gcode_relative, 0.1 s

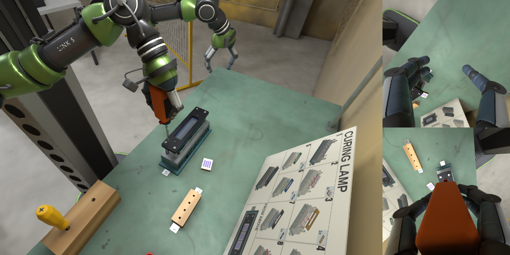R 399 -111 270, -1 2 -100, -85 52 1, 36, tips 0 -26 144, 12 27 146, -12 27 146. L 512 263 191, -2 -1 -100, 93 37 -2, 63, tips 0 40 145, 12 -39 146, -12 -39 146. Base. Camera 542 -471 622, -13 66 -74, 98 20 1

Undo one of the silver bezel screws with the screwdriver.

T1 G91 G1 X4.1 Y-1.0 Z-1.6 A0.0 B0.0 C0.0 S21.1
T2 G91 G1 X0.0 Y0.0 Z0.0 A0.0 B0.0 C0.0 S63.0
